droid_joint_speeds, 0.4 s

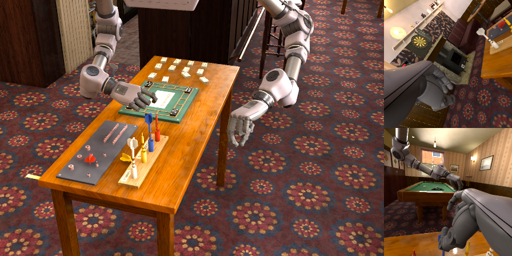R joints -35 4 106 -105 78 110, 152 -24 202, -31 60 -74, 53 75 38, 26, tips 16 19 108, 24 76 110, 5 44 74, -11 40 66, -27 37 59. L joints -34 46 104 -76 25 83, 350 301 213, 43 -6 -90, -55 78 -31, 12, tips 15 -33 124, 22 -61 125, 5 -60 125, -11 -40 66, -27 -38 59. Torso joints 657. Base. Camera 1472 305 940, -85 -11 -52, -15 99 2

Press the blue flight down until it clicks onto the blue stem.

[-0.12, -0.01, -0.18, 0.26, -0.33, 0.61, 0.82, 0.000, 0.010, -0.001, -0.003, -0.006, -0.002, 0.000, 0.000, -0.003, 0.000, 0.000, 0.000, 0.000, 0.000, 0.000, 0.00, 0.00, 0.00, 0.00, 0.00, 0.00, 0.87, 0.000, 0.000, 0.000, 0.000, 0.000, 0.000, 0.000, 0.000, 0.000, 0.000, 0.000, 0.000, 0.000, 0.000, 0.000, 0.000, 0.000, 0.000, 0.000]
